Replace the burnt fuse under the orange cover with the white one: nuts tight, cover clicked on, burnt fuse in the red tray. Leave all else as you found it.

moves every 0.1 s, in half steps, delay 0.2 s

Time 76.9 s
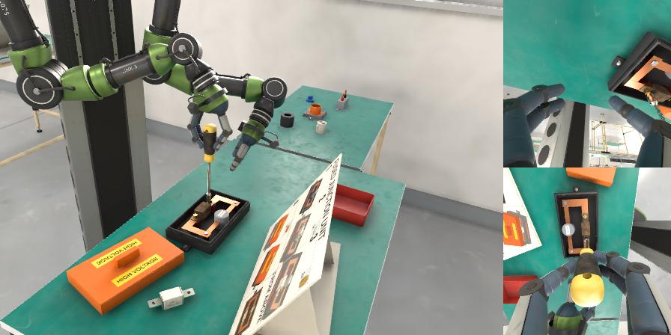C529 R480615482498600497406499534022t500479645i512516646m488520645e381582484 L497646515460591508481500402060t500539637i512462639m488462639e438580537

R495494504500632500500
R496496505499648498500
R498496504497654500500
R500498503497648500500
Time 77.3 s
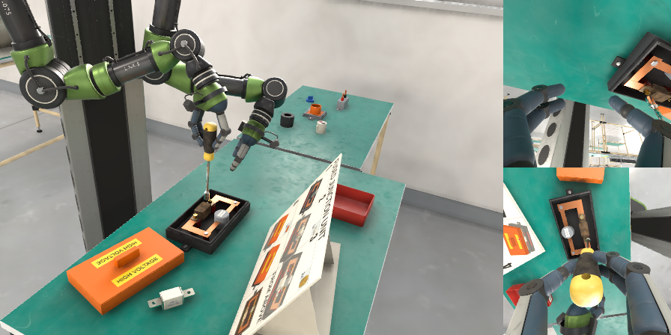C529 R479614482497600499422499562022t500479645i512516646m488520645e384581485 L497646515460591508481500402060t500539637i512462639m488462639e438580537

R498504501497608500500
R498512501497552500500
R497512500498474501500
R496508498498410501500
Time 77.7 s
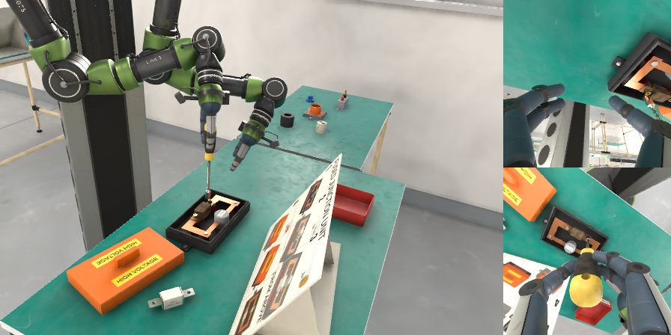C529 R479614483498600500491499600022t500479645i512516646m488520645e396578488 L497646515460591508481500402060t500539637i512462639m488462639e438580537

R496506498500366503500
R496504498500348500500
R498504497500344500500
R500502497500350497500
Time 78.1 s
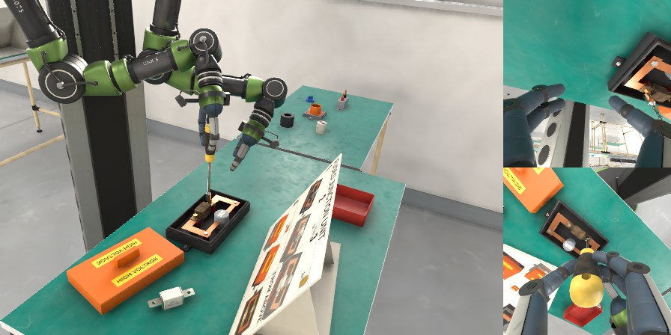C529 R479615483497600499461500592022t500479645i512516645m488520645e391579487 L497646515460591508481500402060t500539637i512462639m488462639e438580537

R500494497499392496500
R500488497499448496500
R497486500500524497500
R497488502500588500500i500479491
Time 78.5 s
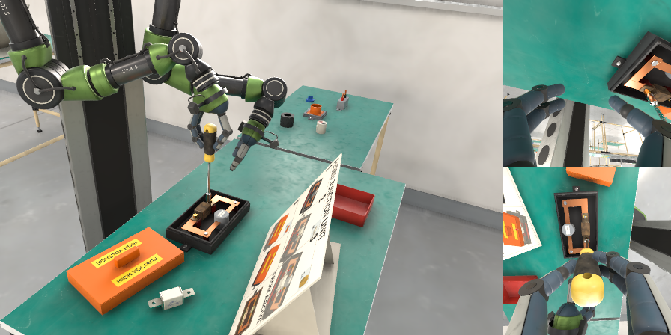C529 R480615482498600497406499535022t500479645i512516646m488520645e381582484 L497646515460591508481500402060t500539637i512462639m488462639e438580537

R495494504500632500500
R496496505499650498500
R498496504499656498500
R500498503497648500500
